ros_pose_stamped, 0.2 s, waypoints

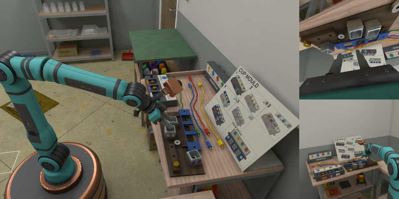R 720 -14 996, 66 11 -74, -16 99 0, 42. Camera 706 -725 1671, -8 79 -61, 99 10 0
pose: {position: {x: 0.7203, y: -0.0139, z: 0.9958}, orientation: {x: -0.074, y: 0.930, z: 0.031, w: 0.360}}
gripper: {position: 0.0419}

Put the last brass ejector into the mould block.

pose: {position: {x: 0.7397, y: -0.0933, z: 0.9925}, orientation: {x: -0.061, y: 0.931, z: 0.027, w: 0.360}}
